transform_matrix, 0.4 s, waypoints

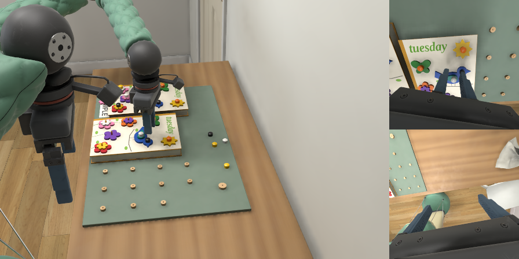R 494 -474 343, 0 0 -100, 0 -100 0, 110. L 652 18 78, 0 0 -100, -34 -94 0, 26. Camera 595 -1037 775, 14 82 -56, 98 -18 -1
right matrix: 1.000 0.000 -0.001 0.494 0.000 -1.000 0.001 -0.474 -0.001 -0.001 -1.000 0.343; gripper: 0.110
left matrix: 0.939 -0.345 -0.004 0.652 -0.345 -0.939 0.001 0.018 -0.004 0.001 -1.000 0.078; gripper: 0.026

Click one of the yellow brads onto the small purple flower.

right matrix: 1.000 0.000 -0.002 0.495 0.000 -1.000 0.002 -0.474 -0.002 -0.002 -1.000 0.342
left matrix: 0.939 -0.344 0.000 0.814 -0.344 -0.939 -0.002 -0.014 0.001 0.002 -1.000 0.057
